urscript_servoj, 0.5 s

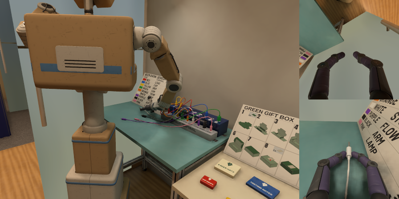R joints 30 34 -80 54 16 17 146, 494 -226 859, 72 55 -42, 61 -79 0, 10, tips 0 -14 146, 0 12 147. L joints 120 17 -115 135 -72 -5 129, 343 199 1129, 32 10 -94, -27 96 1, 20, tips 0 18 146, 0 -18 147. Torso joints 666. Base. Camera -833 -297 1352, 96 2 -29, 3 -100 3
servoj([0.5156, 0.5866, -1.4046, 0.9467, 0.2870, 0.3036, 2.5453]) # right
rq_move(236) # right
set_thumb([0.000, -0.014, 0.146]) # right
set_index([0.000, 0.012, 0.147]) # right
servoj([2.1016, 0.3015, -2.0014, 2.3588, -1.2635, -0.0840, 2.2577]) # left
rq_move(214) # left
set_thumb([0.000, 0.018, 0.146]) # left
set_index([0.000, -0.018, 0.147]) # left
set_torso([0.666])
set_base([0.000, 0.000, 0.0000])

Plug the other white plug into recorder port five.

servoj([0.8319, 0.9377, -1.5724, 1.2936, -0.0525, 0.4300, 2.5142]) # right
rq_move(254) # right
set_thumb([0.000, -0.002, 0.141]) # right
set_index([0.000, -0.009, 0.137]) # right
servoj([2.1023, 0.3001, -2.0009, 2.3639, -1.2643, -0.0856, 2.2636]) # left
rq_move(213) # left
set_thumb([0.000, 0.019, 0.146]) # left
set_index([0.000, -0.019, 0.146]) # left
set_base([0.000, 0.000, 0.0003])
